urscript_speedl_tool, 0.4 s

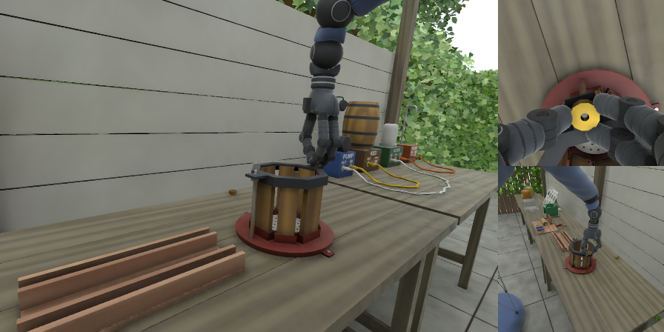R 184 111 696, 0 100 -1, 34 0 -94, 15, tips 0 -19 175, 15 20 177, -15 16 177. Base. Camera 297, 1 20 98, 100 -6 0

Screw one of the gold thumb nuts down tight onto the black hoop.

speedl(in_tool([0.006, -0.004, 0.000, 0.00, 0.00, 1.90]), a=5)
rq_move(254)
set_thumb([0.000, 0.000, 0.000])
set_index([0.000, 0.000, 0.000])
set_middle([0.000, 0.000, 0.000])
set_base([0.000, 0.000, 0.000])
